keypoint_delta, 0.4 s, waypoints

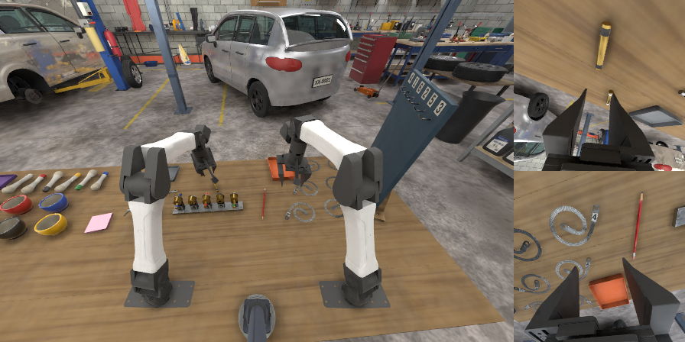R 141 520 480, -4 100 5, -100 -4 -1, 75. L -234 583 611, -10 90 43, -91 9 -40, 41. Camera 651, 0 68 73, 100 0 0

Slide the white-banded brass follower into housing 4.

R500500500500500500500500500 L464525547482498481478506492
